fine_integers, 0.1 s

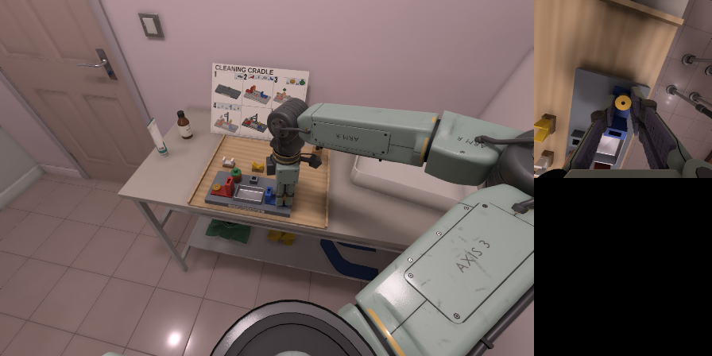R 634 84 56, 0 0 -100, -95 -33 0, 23. Camera 232 21 570, 65 18 -74, 26 -96 0
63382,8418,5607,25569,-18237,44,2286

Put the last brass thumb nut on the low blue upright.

63398,8318,5609,25362,-18527,39,3303
